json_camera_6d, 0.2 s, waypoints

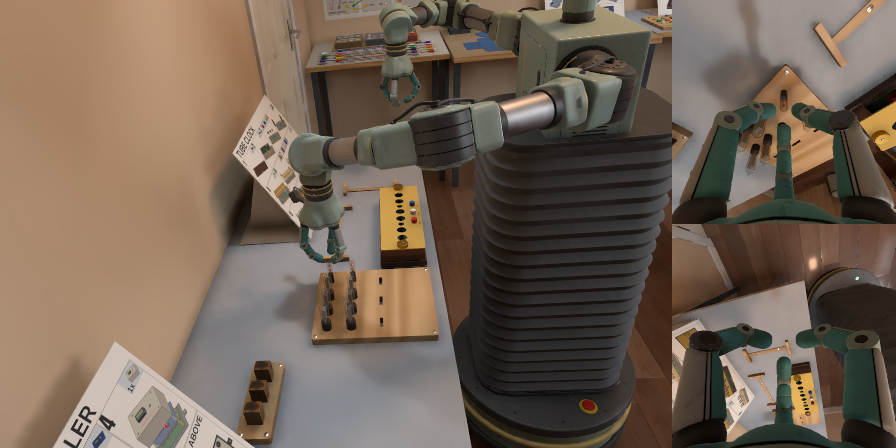R 191 -363 1504, 11 83 54, 66 34 -67, 30, tips 0 -23 132, 20 11 133, -20 11 133. L -18 66 1083, 11 84 54, 32 -54 78, 22, tips 0 19 147, 16 -10 147, -17 -10 146. Base. Camera 732, -11 -83 -54
{"right": {"position": [0.191, -0.363, 1.504], "rotation": [0.740, -0.434, 0.513, 0.663, 0.343, -0.665], "gripper": 0.030, "thumb": [0.000, -0.023, 0.132], "index": [0.020, 0.011, 0.133], "middle": [-0.020, 0.011, 0.133]}, "left": {"position": [-0.018, 0.066, 1.083], "rotation": [-0.941, -0.081, 0.329, 0.318, -0.542, 0.778], "gripper": 0.022, "thumb": [0.000, 0.019, 0.147], "index": [0.016, -0.010, 0.147], "middle": [-0.017, -0.010, 0.146]}, "base": [0.000, 0.000, 0.000]}

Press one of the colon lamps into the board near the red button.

{"right": {"position": [0.190, -0.363, 1.504], "rotation": [0.740, -0.435, 0.513, 0.663, 0.344, -0.665], "gripper": 0.030, "thumb": [0.000, -0.023, 0.132], "index": [0.020, 0.011, 0.133], "middle": [-0.019, 0.012, 0.133]}, "left": {"position": [-0.015, 0.082, 1.094], "rotation": [-0.941, -0.082, 0.328, 0.317, -0.552, 0.771], "gripper": 0.022, "thumb": [0.000, 0.019, 0.147], "index": [0.016, -0.010, 0.147], "middle": [-0.017, -0.010, 0.146]}, "base": [0.000, 0.000, 0.000]}
